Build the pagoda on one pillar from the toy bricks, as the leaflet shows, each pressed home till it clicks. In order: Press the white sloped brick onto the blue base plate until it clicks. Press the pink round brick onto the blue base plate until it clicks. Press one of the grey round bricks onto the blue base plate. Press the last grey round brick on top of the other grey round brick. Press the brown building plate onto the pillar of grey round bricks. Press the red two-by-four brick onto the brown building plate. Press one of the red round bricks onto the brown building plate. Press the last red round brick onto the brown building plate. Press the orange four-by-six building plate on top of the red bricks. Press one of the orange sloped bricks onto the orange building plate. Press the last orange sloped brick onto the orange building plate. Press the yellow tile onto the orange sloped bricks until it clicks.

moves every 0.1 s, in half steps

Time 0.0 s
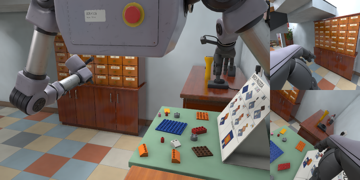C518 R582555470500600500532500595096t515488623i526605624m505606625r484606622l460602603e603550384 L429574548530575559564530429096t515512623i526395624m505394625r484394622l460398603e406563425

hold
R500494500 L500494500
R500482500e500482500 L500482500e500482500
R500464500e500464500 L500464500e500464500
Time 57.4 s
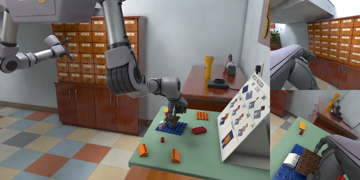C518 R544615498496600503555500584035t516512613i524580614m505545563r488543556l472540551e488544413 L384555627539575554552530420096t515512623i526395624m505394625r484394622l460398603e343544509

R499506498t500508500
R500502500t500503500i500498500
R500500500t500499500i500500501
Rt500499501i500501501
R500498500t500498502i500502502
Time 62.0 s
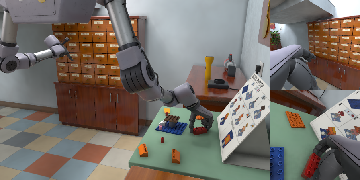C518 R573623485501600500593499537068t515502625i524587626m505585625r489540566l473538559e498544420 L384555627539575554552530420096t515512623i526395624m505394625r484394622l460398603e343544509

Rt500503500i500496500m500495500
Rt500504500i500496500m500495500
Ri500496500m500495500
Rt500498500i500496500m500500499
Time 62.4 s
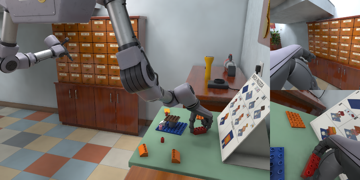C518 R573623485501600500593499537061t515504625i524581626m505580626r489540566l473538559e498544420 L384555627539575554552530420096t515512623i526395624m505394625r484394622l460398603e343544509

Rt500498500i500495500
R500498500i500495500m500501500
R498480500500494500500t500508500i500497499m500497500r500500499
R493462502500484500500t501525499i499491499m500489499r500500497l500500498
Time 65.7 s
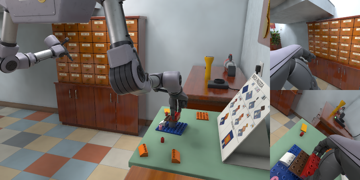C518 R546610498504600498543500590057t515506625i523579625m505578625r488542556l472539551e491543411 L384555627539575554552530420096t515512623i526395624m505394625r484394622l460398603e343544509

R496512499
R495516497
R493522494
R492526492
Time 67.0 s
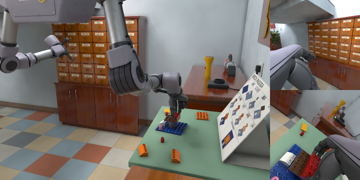C518 R546611498504600498543500590060t515504624i523579625m505579625r488543555l472540551e490543412 L384555627539575554552530420096t515512623i526395624m505394625r484394622l460398603e343544509

R500498500500500500500t500499500
R498484500i500501500m500501500
R498470493t500498500i500503500m500502500
R489462471500498500500t500496500i501509500m500509500r500499503l500499502
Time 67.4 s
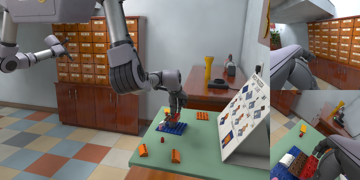C518 R545607497504600498543500590064t515502624i524582625m505581625r488543555l472540551e491542410 L384555627539575554552530420096t515512623i526395624m505394625r484394622l460398603e343544509

R475466443502494500500t500503500i500498500m500499500r500497511l501497509
R461480421501494502500t500508500i499492500m500493500
R454494407503494503500t500512500i499488500m500488500
R453504403503492503500t500512500i499490500m500489500
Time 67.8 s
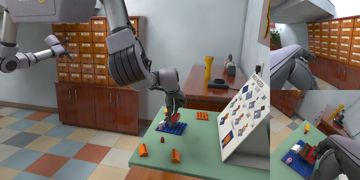C518 R537603481503600500539499592050t515510624i523575625m505575625r489540566l473537560e492531393 L384555627539575554552530420096t515512623i526395624m505394625r484394622l460398603e343544509

R453506403503492503500t500512500i500495500m500494500
R455510405501492502500t500511500i500495500m500496500
R455516411501492502500t500511500i500496500m500496500
R467532432503492503500t501503500m500497500l500500499
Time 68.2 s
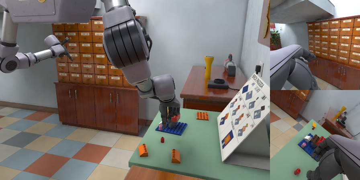C518 R528606462502600501534498594030t515523624i522569625m505569625r489540566l473537560e491516378 L384555627539575554552530420096t515512623i526395624m505394625r484394622l460398603e343544509

R483540461503494503500t502515497i499490498m500490498r500500498l500500498
R493532486t500501500i500499500m500499500r500501500l500501500
Rt500502500i500499500m500499500r500501500
R500502500500500500500t499496501i500504501m500504501r500500501l500500501
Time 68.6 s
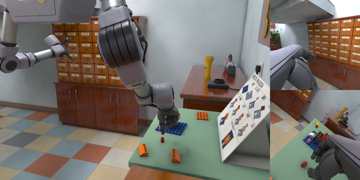C518 R527611459501600503532497595023t515527624i522566625m505565625r489541566l473538560e488516377 L384555627539575554552530420096t515512623i526395624m505394625r484394622l460398603e343544509

hold
hold
R498518508
R498536516
R497546522
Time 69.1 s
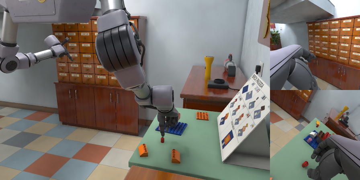C518 R527614460501600503532497595025t515526624i522567625m505567625r489540566l473537560e486519380 L384555627539575554552530420096t515512623i526395624m505394625r484394622l460398603e343544509

R497546520
R497540512
R497530505t500502500i500498500m500499500
R500516500t500505500i500495500m500496500
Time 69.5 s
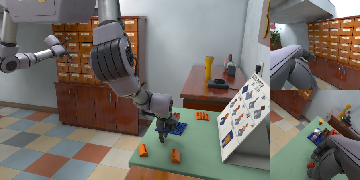C518 R526622463501600503532497595025t515526624i522567625m505567625r489540566l473537560e482526385 L384555627539575554552531420096t515512623i526395624m505394625r484394622l460398603e343544509

R500508498
Rt500504500i499495500m500496500
Rt500504500i499495500m500496500
Ri499495500m500496500
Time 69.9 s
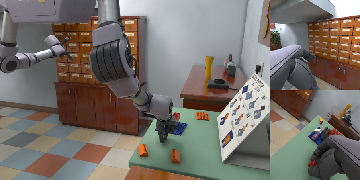C518 R526623463501600503532497595014t515532624i522560626m505562625r489540566l473537560e482527386 L384555627539575554552530420096t515512623i526395624m505394625r484394622l460398603e343544509

Rt500504500i499494500m500496500
Rt500499500i500499499m500496500
Rm500496500
Ri500500499m500496500
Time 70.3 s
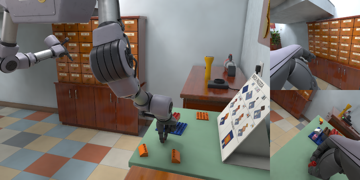C518 R526623463501600503532497595011t515531625i521559625m505557625r489540566l473537560e482527386 L384555627539575554552530420096t515512623i526395624m505394625r484394622l460398603e343544509

Rm500495500
R500496500t500505499i500499500m500500499
R500478502t501508498i500498499m500500499r500500498l500500498
R502458507r500500497
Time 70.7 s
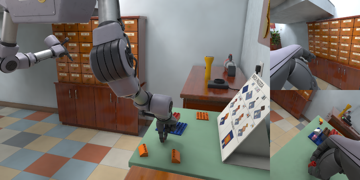C518 R526622463501600503532497595010t515532624i521559625m505556625r489540566l473537559e482526385 L384555627539575554552530420096t515512623i526395624m505394625r484394622l460398603e343544509

R510442529i500497499m500497499l500500497
R518436554t500506499i500496499m500496498r500500497
R524444580t500507498i500495499m500495498r500500497l500500498
R527456593500500502500l500500498
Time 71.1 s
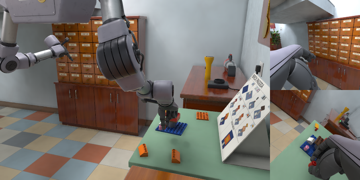C518 R529610473501600503532497595009t515533624i521558625m505556625r489540562l473537556e487525385 L384555627539575554552530420096t515512623i526395624m505394625r484394622l460398603e343544509

R528466597r500500497l500500498
R530466600l500500498
R531468596498500500500r500501497l500501498
R528472597l500501498
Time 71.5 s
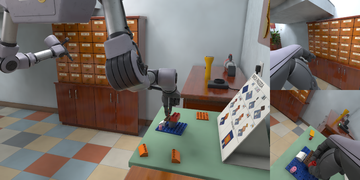C518 R535603492500600502532498595008t515533624i521558625m505556625r489540559l473538554e490536399 L384555627539575554552531420096t515512623i526395624m505394625r484394622l460398603e343544509

R525486586
R519502566r500501499l500501499
R512518538
R505528515500500500500
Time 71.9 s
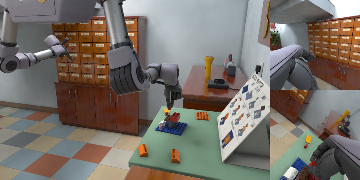C518 R539602507500600502532499595008t515533624i521558625m505556625r488542557l473539552e490544415 L384555627539575554552531420096t515512623i526395624m505394625r484394622l460398603e343544509

R501528502r500501499l500501499
R500520500
R500510500
hold
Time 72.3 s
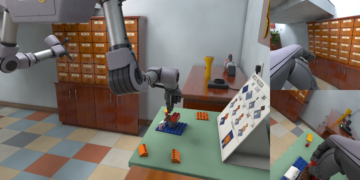C518 R540607507500600501532499595008t515533624i521558625m505556625r488543556l472540551e489545417 L384555627539575554552530420096t515512623i526395624m505394625r484394622l460398603e343544509

hold
hold
R499510496503500505500
R498518491507500506500
R500518492
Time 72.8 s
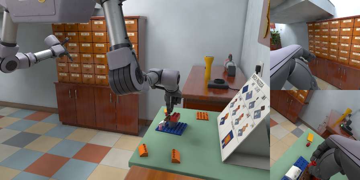C518 R539609506498600504532497595008t515533624i521558625m505556625r488543556l472540551e490545415 L384555627539575554552530420096t515512623i526395624m505394625r484394622l460398603e343544509

R500512498
hold
Rt501509498
R498502500500500502500t501510497i500495498
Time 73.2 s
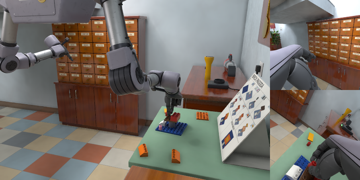C518 R539610506498600505532496595008t515533624i521558625m505555625r488543556l472540551e490545415 L384555627539575554552530420096t515512623i526395624m505394625r484394622l460398603e343544509

R497500497t501508498i500497499m500497499
R499500498
R503502497i500496499
R504502501
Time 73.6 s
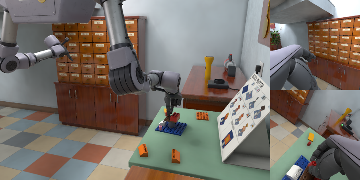C518 R539610506497600505532497595008t515533624i521558625m505556625r488543556l472540551e490545415 L384555627539575554552530420096t515512623i526395624m505394625r484394622l460398603e343544509

hold
R500506502
R498510500t501509498i500495498m500496498
Rt501511497i500494498m500495497
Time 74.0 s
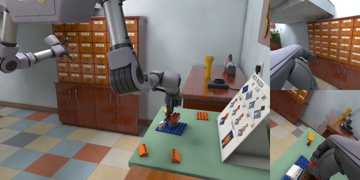C518 R539611506497600504532497595008t515533624i521558625m505555625r488543556l472540551e490545416 L384555627539575554552530420096t515512623i526395624m505394625r484394622l460398603e343544509

hold
Rm500496498
hold
hold
R498506500
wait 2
R499504498t500505499i500497499m500498499
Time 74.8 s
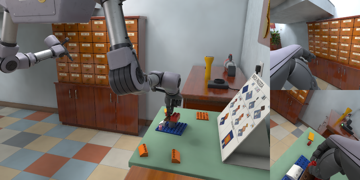C518 R539611506497600504532497595008t515533624i521558625m505555624r488543556l472540551e490545416 L384555627539575554552530420096t515512623i526395624m505394625r484394622l460398603e343544509

R500502498t500499500i500499500m500499500
R500500500i500501500m500501500
Rt500499500
Ri500501500m500501500
R500498500t500499500i500502500m500502500
R500484500t500495500i501506500m500506500
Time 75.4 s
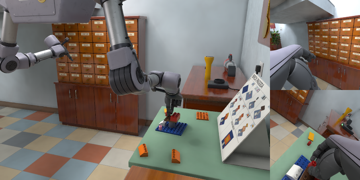C518 R539611506497600504532497595012t515531624i522560625m505557625r488543556l472540551e490545416 L384555627539575554552530420096t515512623i526395624m505394625r484394622l460398603e343544509

R500470502502500499500t500492500i501508500m500512500r500498504l500499504
R500460516508500494500t500495500m500509500r500499505l501498505
R498460534513500487500t500499500r500499505l501498506
R495478548519500482500m500501501r500499506l500499504
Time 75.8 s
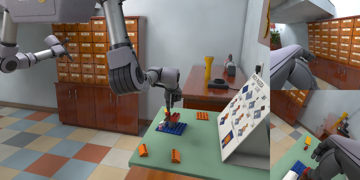C518 R540604509502600509532491594027t515525624i522567625m505567625r488541561l473538556e489545415 L384555627539575554552530420096t515512623i526395624m505394625r484394622l460398603e343544509

R494504550521500482500l500500503
R494528560523500483500r500499504
R495540573523502481500
R495546565523502481500l500500501
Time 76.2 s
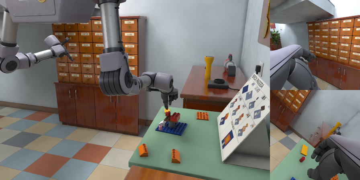C518 R539607522514596524530473591026t515526624i522567625m505568626r489540566l473538559e480549425 L384555627539575554552530420096t515512623i526395624m505394625r484394622l460398603e343544509

R494542542521500482500
R498528516513500487500
R499510506
hold
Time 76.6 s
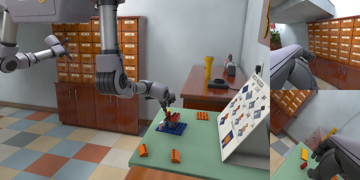C518 R539613528523591533527461588026t515526624i522568625m505568626r489540566l473538560e476550431 L384555627539575554552530420096t515512623i526395624m505394625r484394622l460398603e343544509

hold
R500500498
hold
R500500498
R500500498
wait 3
R505504512487500509500
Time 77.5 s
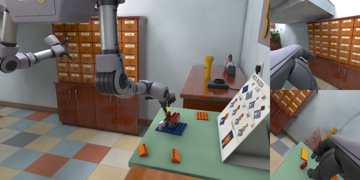C518 R539613528523592533527461588026t515526624i522568625m505568626r489540566l473538560e476550430 L384555627539575554552530420096t515512623i526395624m505394625r484394622l460398603e343544509

R510508525475500517500
R516512537471500520500
R514520536471500520500
R510526527470500522500
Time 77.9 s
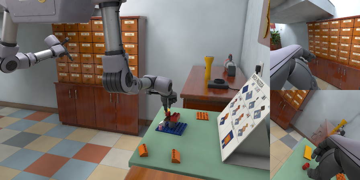C518 R541616533510598516531482593026t515526624i522567625m505568626r489540566l473538560e482551441 L384555627539575554552531420096t515512623i526395624m505394625r484394622l460398603e343544509

R507528520473500520500
R504530511483500512500
R499530504t500502500i500499500m500498500
R499520498t500505500i500495500m500494500
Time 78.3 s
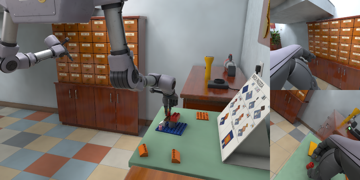C518 R541622536501600503532497595025t515527624i522567625m505567626r489540566l473538560e486551451 L384555627539575554552531420096t515512623i526395624m505394625r484394622l460398603e343544509

R500510500500500500500
Rt500504500i500495500m500494500
Rt500504500i500495500m500494500
Rt500504500i500495500m500494500
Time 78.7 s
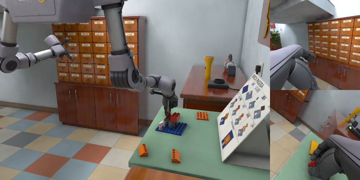C518 R541623536501600503532497595013t515532624i522561625m505560626r489540566l473538560e487551451 L384555627539575554552530420096t515512623i526395624m505394625r484394622l460398603e343544509

Rt500504500i500495500m500494499
Rt500499500i500499500m500494500
Rt500502499i500498499m500499499
Rt501507498i500496499m500498499r500500499l500500499
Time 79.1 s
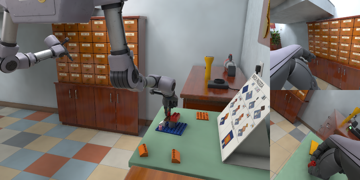C518 R541623536501600503532497595010t515532625i522559626m505554626r489540566l473538560e487551451 L384555627539575554552530420096t515512623i526395624m505394625r484394622l460398603e343544509

Rt501511497i500495499m500498498r500500497l500500497
hold
Ri500495498m500496498r500500497
Rr500500497l500500498
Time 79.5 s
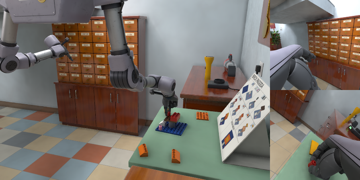C518 R541623536501600503532497595008t515534624i521559626m505555625r489540563l473538557e487551451 L384555627539575554552530420096t515512623i526395624m505394625r484394622l460398603e343544509

Ri500494498l500500498
Rr500500497l500500498
Rt501510497r500501497l500500498
Rl500501498
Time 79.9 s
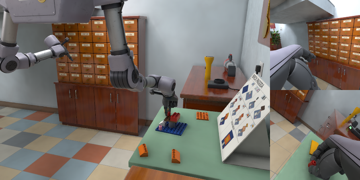C518 R541623536501600503532497595008t515534624i521559626m505555625r489540559l473538555e487551451 L384555627539575554552530420096t515512623i526395624m505394625r484394622l460398603e343544509

Rr500501498l500501498
R500488502r500501498l500501498
R500468502t501510497l500501498
R498446491i499493498r500501499
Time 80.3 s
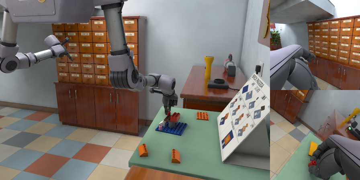C518 R541621536501600503532497595008t515534624i521559626m505555625r488542557l473539552e486551450 L384555627539575554552530420096t515512623i526395624m505394625r484394622l460398603e343544509

R496430472t501511497m500496498r500501499l500501499
R492430447500500502500
R489442425t502512497m500495498
R485458408
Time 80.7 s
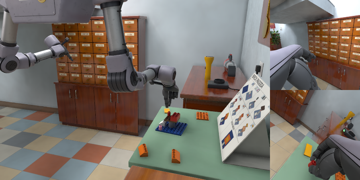C518 R540607527501600503532497595007t515534624i521559626m505555625r488543556l472540551e485551437 L384555627539575554552530420096t515512623i526395624m505394625r484394622l460398603e343544509

R482470401501500502500
R483476399
R483478397
R485488408
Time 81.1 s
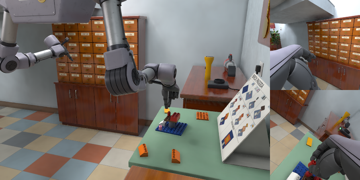C518 R536601506500600504532496595007t515535624i521559626m505554625r488543556l472540551e487544413 L384555627539575554552530420096t515512623i526395624m505394625r484394622l460398603e343544509

R489502425
R492516449500500502500
R496526474
R499528496
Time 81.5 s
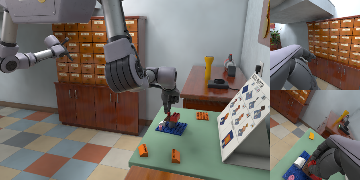C518 R534603495499600504532497595007t515535624i521559626m505554625r488543556l472540551e489538401 L384555627539575554552530420096t515512623i526395624m505394625r484394622l460398603e343544509

R500524502
R500516500
hold
hold
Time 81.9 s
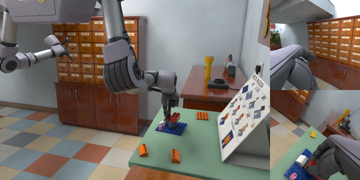C518 R534607495499600503532497595007t515535624i522559626m505554625r488543556l472540551e487539403 L384555627539575554552530420096t515512623i526395624m505394625r484394622l460398603e343544509

R501500502502500500500
Rt501511496i499492497m500496498
R500500500
hold
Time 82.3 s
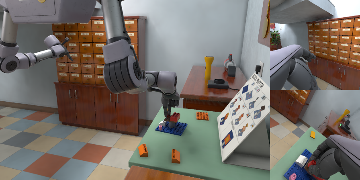C518 R534607495499600504532496595007t515534624i521559626m505554625r488543556l472540551e488539403 L384555627539575554552530420096t515512623i526395624m505394625r484394622l460398603e343544509

R498504500
R499514498499500504500
R500518498
R504514501
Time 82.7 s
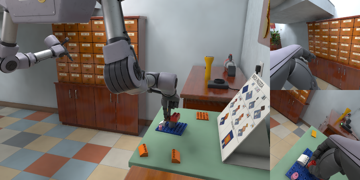C518 R534609495497600504532497595007t515534624i521559626m505554625r488543556l472540551e488539403 L384555627539575554552530420096t515512623i526395624m505394625r484394622l460398603e343544509

hold
R500504502
R498502500
R497500497
